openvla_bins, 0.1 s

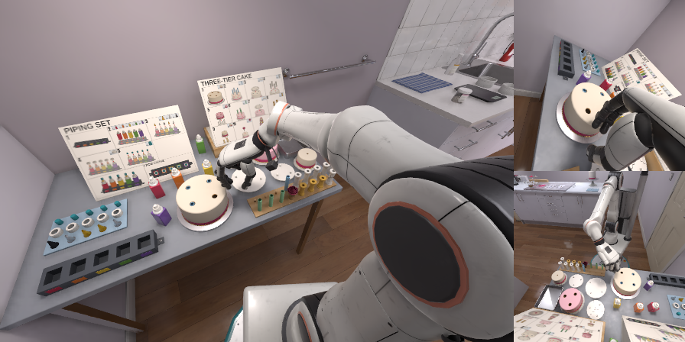R -71 45 685, -3 69 73, -98 -14 10, 33, tips 22 40 177, 33 94 178, 9 94 177, -14 57 94, -31 56 84. Base. Camera 1460, 0 -70 -72

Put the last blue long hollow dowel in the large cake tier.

146 123 133 129 130 130 62 128 128 128 128 128 128 128 128 128 128 128 128 128 128 128 128 128 128
